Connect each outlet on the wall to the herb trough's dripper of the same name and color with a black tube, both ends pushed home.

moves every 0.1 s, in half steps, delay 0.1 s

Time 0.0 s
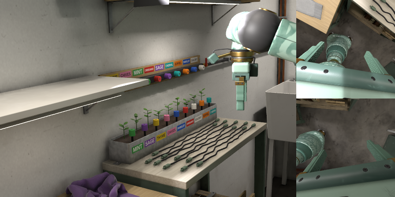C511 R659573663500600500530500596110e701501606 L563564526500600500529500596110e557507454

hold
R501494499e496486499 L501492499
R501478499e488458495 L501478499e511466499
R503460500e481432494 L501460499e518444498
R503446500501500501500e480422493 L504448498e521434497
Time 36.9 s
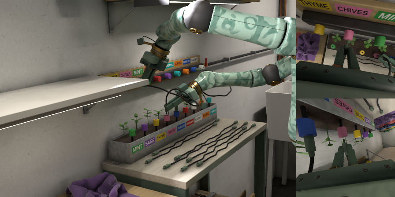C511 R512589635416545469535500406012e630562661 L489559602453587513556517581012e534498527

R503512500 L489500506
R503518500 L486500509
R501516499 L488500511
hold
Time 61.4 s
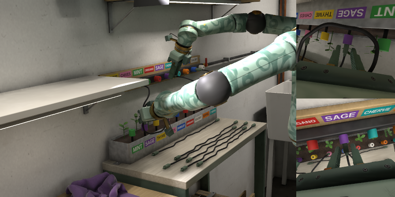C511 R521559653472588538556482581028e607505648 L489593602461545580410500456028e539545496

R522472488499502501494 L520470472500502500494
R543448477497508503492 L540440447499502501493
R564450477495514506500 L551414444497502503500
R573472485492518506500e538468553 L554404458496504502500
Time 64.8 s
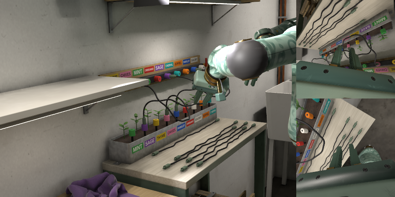C511 R606574668478593529597517517020e675510695 L538571571474573563404472493021e552523464

R539582535492520506500 L514590494478516507500e479520527
R543590539490524508500 L512598492475516510500e475520531
R535586542490524508500 L504592496475516510500e474526538
R518574543490524508500 L492580503476514508500e472530542
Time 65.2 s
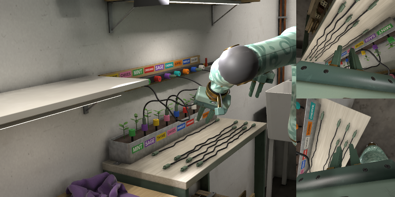C511 R614590675479594526598522501020e685518695 L541589570476581554406467508021e549527469

R498566544490524508500 L477566514479514508500e471528550
R483558546490524508500 L466556523479514508500e468520557
R467548548490522505500 L455548529479514508500
R454540550490522505500 L444542535479514508500
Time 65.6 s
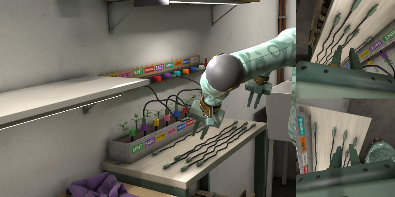C511 R613604684478595523595526482020e689524695 L535603573476587544410464523021e543532479

R440534551490524508500 L433536542479514508500
R429528552490524508500 L426530546478514507500
R421524555490522508500 L420526549479514508500
R415522555492522509500 L418524552479514508500
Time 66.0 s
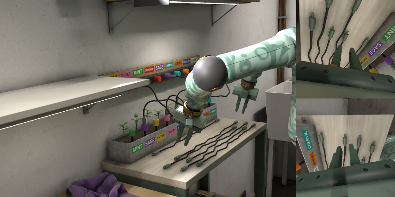C511 R600611695478596519589528464020e679529695 L521611582475591532415464538021e536535495

R415520555493524507500 L416522554479514508500
R414520557492524506500 L416522554479514508500
R431514543492518506500 L436516542485512508500
R466504520 L468508520
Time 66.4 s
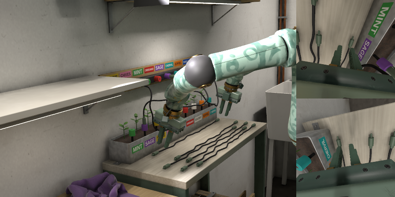C511 R583617707477596517581528448020e664534693 L504616593473594521421466552021e533536514

R492496503500502503500
R500494497 L503496497
hold
hold
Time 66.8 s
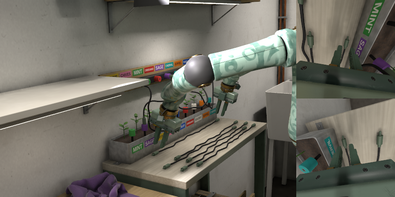C511 R580617708476596517579529446020e660535692 L501616594472594520423466553021e533536519

hold
R499500499 L499502499
hold
hold
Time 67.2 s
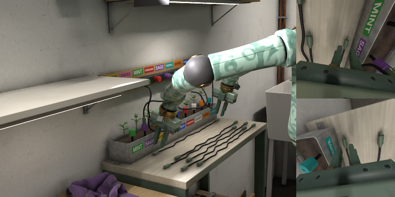C511 R580617708476596517579529446020e660536692 L501617594472594520423465553021e533536519

L500498500497500500500
hold
L500498500500500500500
L500500500
